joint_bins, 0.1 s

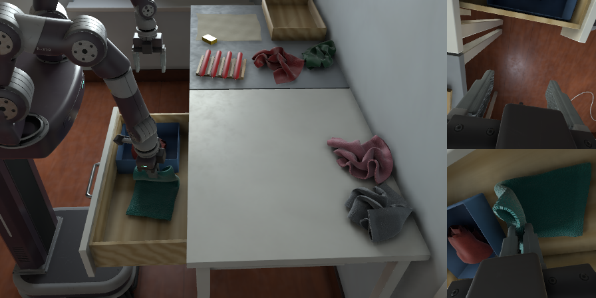R joints -9 14 76 77 57 15 -36, 356 -95 100, 4 22 -97, -18 -96 -22, 11. L joints 21 14 28 119 1 19 -112, 329 290 235, -2 -1 -100, -100 2 2, 80. Torso joints 678. Base. Camera 507 -994 1015, 5 74 -67, 100 -5 2

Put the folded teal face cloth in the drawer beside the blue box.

137 124 141 117 134 134 114 17 128 128 128 128 128 128 128 216 128 128 128 128
